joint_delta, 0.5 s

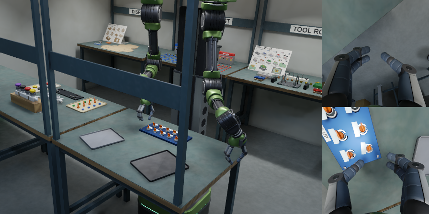R joints -23 -23 113 23 -108 35, 274 -92 909, 23 10 -97, 96 -21 20, 51, tips 0 -35 145, 12 34 147, -12 33 147. L joints 42 14 74 -40 -93 -83, 379 580 912, 0 0 -100, -75 66 0, 24, tips 0 21 145, 12 -20 147, -12 -20 146. Torso joints 800. Base. Camera 1707 1076 1727, -75 -55 -37, -60 80 4

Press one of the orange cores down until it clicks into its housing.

R589465497667737986500t500500500i500500500m500500500 L500500500500500500499t500499500i500499500m500500500 B500500500
